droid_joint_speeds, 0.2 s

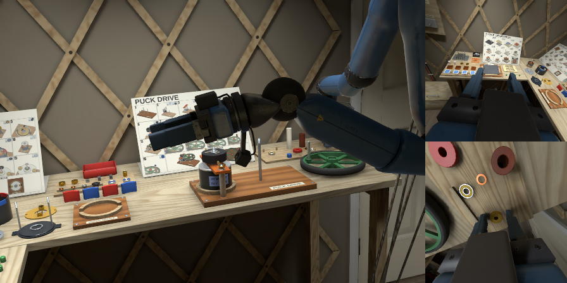R joints 64 33 48 0 -81 -82, 313 -702 29, 0 0 -100, 31 -95 0, 44. L joints 25 -17 137 0 -42 0, 482 402 344, 89 41 -20, 42 -91 0, 56. Torso joints 796. Base. Camera 135 1076 531, 33 -91 -26, -94 -33 -7

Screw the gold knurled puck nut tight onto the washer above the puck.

[0.00, 0.02, -0.10, 0.00, 0.08, 0.00, 0.54, 0.00, 0.00, 0.00, 0.00, 0.00, 0.00, 0.40, 0.000, 0.000, 0.000, 0.00]
